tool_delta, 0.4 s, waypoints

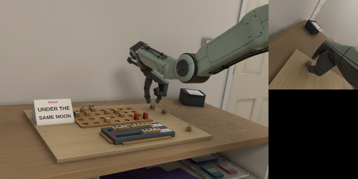R 134 337 1330, 0 100 0, 87 0 49, 17, tips 20 31 148, 20 81 150, 8 53 89, -13 48 79. Camera 398, 3 22 98, 99 -12 0

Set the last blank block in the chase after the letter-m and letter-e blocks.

R499502519501501500491t500505500i501491500m500500500r500500500
